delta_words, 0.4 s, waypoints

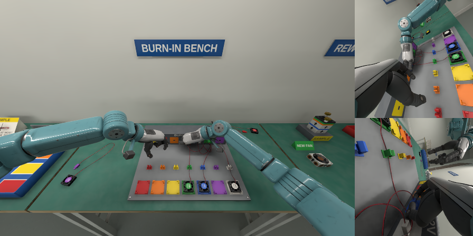R 44 492 436, -23 83 50, -97 -13 -23, 0, tips 19 36 105, 19 55 107, 7 45 63. L -83 419 321, 3 100 2, -82 4 -57, 34, tips 15 -13 125, 15 -80 125, 6 -44 74. Base. Head 0 37. Camera 517, 0 60 80, 100 0 0

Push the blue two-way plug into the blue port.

R up 2 away 10 ccw 3t502520488i504481487m500500500 L down 1 tipaway 0 open 1t500500500i500500500m500500500 B500500500
